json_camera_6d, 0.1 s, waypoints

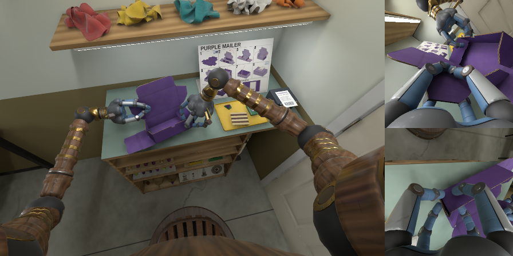R -12 -33 869, -40 56 72, -78 -63 6, 42, tips 0 -27 174, 30 -7 175, 7 35 175, -32 -5 176. L -226 -95 848, 97 -13 19, 21 86 -47, 0, tips 0 7 178, 12 5 180, 7 -13 178, -4 -9 173. Base. Head -7 57. Camera 1643, 0 -54 -84
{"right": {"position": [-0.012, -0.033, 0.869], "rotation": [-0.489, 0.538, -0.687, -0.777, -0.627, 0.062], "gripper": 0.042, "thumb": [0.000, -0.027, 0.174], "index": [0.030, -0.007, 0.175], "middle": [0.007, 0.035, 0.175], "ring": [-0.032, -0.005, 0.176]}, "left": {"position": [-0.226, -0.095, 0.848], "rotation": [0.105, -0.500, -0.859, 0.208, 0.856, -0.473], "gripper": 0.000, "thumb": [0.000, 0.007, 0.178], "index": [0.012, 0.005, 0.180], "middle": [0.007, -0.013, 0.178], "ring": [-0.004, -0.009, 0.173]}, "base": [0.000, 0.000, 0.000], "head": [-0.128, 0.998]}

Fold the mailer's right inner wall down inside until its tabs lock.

{"right": {"position": [-0.014, -0.032, 0.878], "rotation": [-0.501, 0.538, -0.678, -0.773, -0.631, 0.070], "gripper": 0.026, "thumb": [0.000, -0.024, 0.172], "index": [0.017, 0.008, 0.168], "middle": [-0.014, 0.019, 0.168], "ring": [-0.007, 0.008, 0.162]}, "left": {"position": [-0.222, -0.091, 0.849], "rotation": [0.093, -0.510, -0.855, 0.162, 0.855, -0.492], "gripper": 0.000, "thumb": [0.000, -0.020, 0.158], "index": [-0.030, -0.001, 0.146], "middle": [0.000, 0.028, 0.146], "ring": [0.024, 0.000, 0.150]}, "base": [0.000, 0.001, 0.000], "head": [-0.114, 0.998]}
